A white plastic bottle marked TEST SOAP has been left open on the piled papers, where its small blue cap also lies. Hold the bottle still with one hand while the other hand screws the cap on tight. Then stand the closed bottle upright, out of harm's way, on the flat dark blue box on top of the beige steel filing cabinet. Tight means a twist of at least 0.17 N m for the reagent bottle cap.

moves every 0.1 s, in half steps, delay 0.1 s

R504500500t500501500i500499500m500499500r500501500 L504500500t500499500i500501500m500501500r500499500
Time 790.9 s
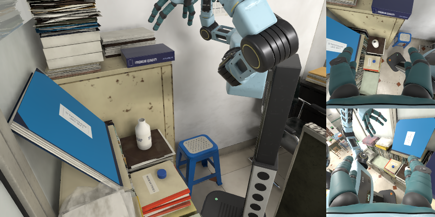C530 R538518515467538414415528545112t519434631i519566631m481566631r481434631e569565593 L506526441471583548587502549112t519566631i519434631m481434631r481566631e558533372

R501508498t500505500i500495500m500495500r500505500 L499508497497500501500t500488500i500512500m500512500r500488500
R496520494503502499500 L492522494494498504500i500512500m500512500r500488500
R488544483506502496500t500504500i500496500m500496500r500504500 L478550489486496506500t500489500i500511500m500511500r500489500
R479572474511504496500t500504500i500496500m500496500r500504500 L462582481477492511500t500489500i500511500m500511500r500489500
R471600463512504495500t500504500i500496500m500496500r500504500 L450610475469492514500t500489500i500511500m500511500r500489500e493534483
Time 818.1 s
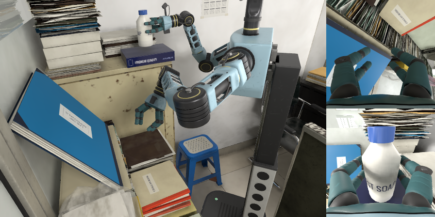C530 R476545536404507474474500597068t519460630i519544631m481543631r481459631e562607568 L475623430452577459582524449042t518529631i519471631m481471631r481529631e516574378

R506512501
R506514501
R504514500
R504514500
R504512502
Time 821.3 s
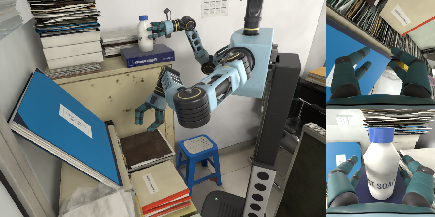C530 R479551537404507474474500597093t519445631i519554631m481554631r481446631e568612570 L475623430452577459582524449042t518529631i519471631m481471631r481529631e516574378

R581480522504500487500
R585472522506500478500e490460533
R581466522508500470500e474440534
R572462517508500466500e462422532
R560462514509500464500e461410534
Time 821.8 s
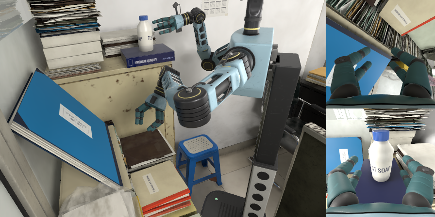C530 R493547541405519475474500597093t519445631i519554631m481554631r481446631e568608574 L475623430452577459582524449042t518529631i519471631m481471631r481529631e516574378

R546464511509500469500e471410537
R534470508508500475500e481422533
R523480507504500482500e493444528
R516488503503500490500
hold
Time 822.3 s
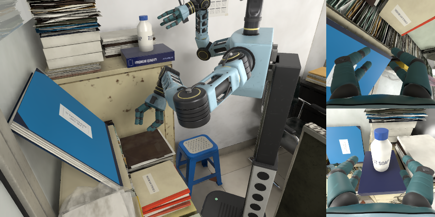C530 R500542543410536476474500597093t519445631i519554631m481554631r481446631e562593581 L475623430452577459582524449042t518529631i519471631m481471631r481529631e516574378

hold
R504498502
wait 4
R502500501
hold
hold
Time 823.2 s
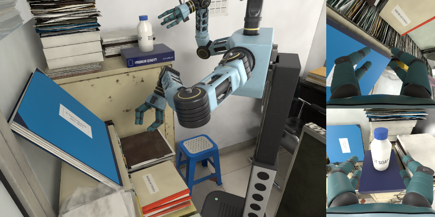C530 R500541543410538476474500597093t519445631i519554631m481554631r481446631e562591582 L475623430452577459582524449042t518529631i519471631m481471631r481529631e516574378

hold
hold
hold
hold
hold
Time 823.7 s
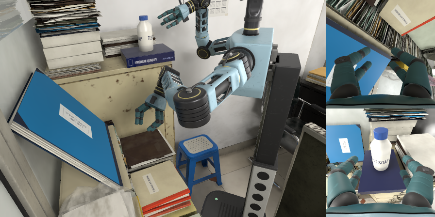C530 R500541543410538476474500597093t519445631i519554631m481554631r481446631e562591582 L475623430452577459582524449042t518529631i519471631m481471631r481529631e516574378

hold
hold
hold
hold
hold
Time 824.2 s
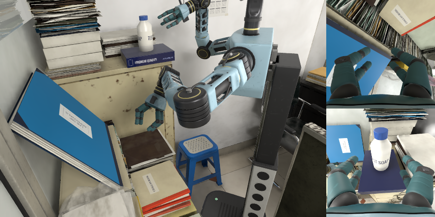C530 R500541543410538476474500597093t519445631i519554631m481554631r481446631e562591582 L475623430452577459582524449042t518529631i519471631m481471631r481529631e516574378

done
